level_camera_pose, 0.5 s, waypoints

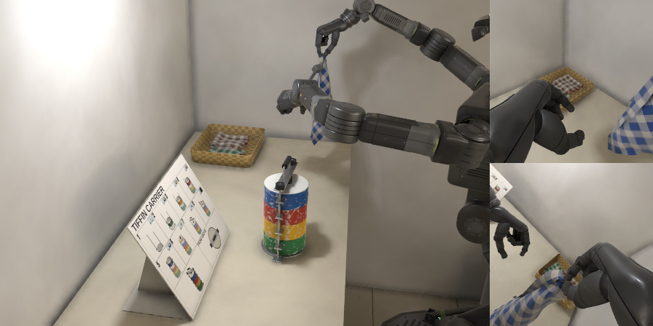R 283 492 1902, -21 98 -3, -97 -21 -9, 0, tips 16 39 123, 20 53 124, 6 45 63, -11 43 56, -22 42 51. L 182 656 1768, 34 76 55, 79 8 -61, 21, tips 15 -22 124, 15 -71 125, 6 -43 74, -10 -40 66, -22 -39 60. Base. Camera 954, 0 44 90, 100 0 0
R571623726479598497403479491000t500500500i500500500m500500500r500500500l500500500 L546664692534576555579508439021t500500500i500500500m500500500r500500500l500500500 B500500500

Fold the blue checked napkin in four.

R571623726479598498403479492000t501517493i500484493r501499500l500500501 L545664692534577554579509439020m500500501l501501500 B501500500
